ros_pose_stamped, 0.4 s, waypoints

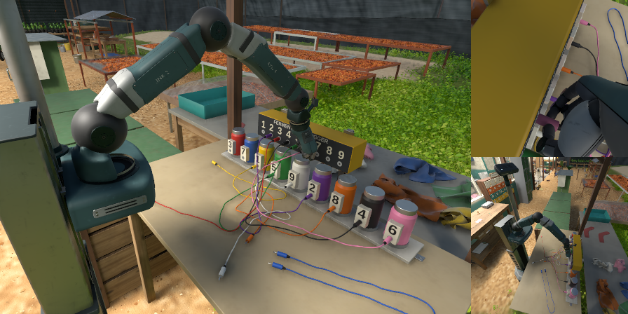R 712 10 1073, 32 59 -74, 3 -79 -61, 0, tips 16 35 105, 19 58 108, 5 40 64. Base. Camera 6 -672 1540, 46 76 -46, 85 -52 0
pose: {position: {x: 0.7117, y: 0.0099, z: 1.0729}, orientation: {x: -0.933, y: 0.040, z: -0.158, w: 0.321}}
gripper: {position: 0.0000}
thumb: {thumb_x: 0.0160, thumb_y: 0.0353, thumb_z: 0.1046}
index: {index_x: 0.0190, index_y: 0.0582, index_z: 0.1078}
middle: {middle_x: 0.0055, middle_y: 0.0401, middle_z: 0.0641}
base: {forward: 0.0000, left: 0.0000, turn_left: 0.000}

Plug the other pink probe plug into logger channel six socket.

pose: {position: {x: 0.7135, y: 0.0102, z: 1.0733}, orientation: {x: -0.933, y: 0.037, z: -0.159, w: 0.320}}
gripper: {position: 0.0046}
thumb: {thumb_x: 0.0158, thumb_y: 0.0304, thumb_z: 0.1066}
index: {index_x: 0.0189, index_y: 0.0630, index_z: 0.1080}
middle: {middle_x: 0.0054, middle_y: 0.0400, middle_z: 0.0634}
base: {forward: 0.0002, left: 0.0000, turn_left: 0.001}
